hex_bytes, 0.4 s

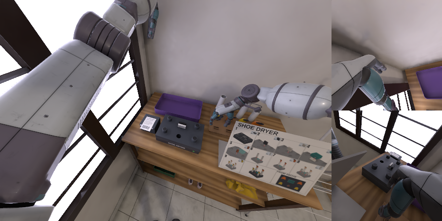R 348 585 443, -2 99 -17, -99 0 15, 46, tips 21 13 153, 21 103 155, 9 54 93. L -90 162 788, -21 94 -27, 9 -26 -96, 119, tips 21 14 152, 30 -130 154, 6 -130 154. Base. Camera 712, 0 72 69, 100 0 0

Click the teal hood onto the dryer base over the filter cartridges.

7713958AB8418296E09E0800800800800800800800800800800800800800800800000800800800800800800800800800800800800
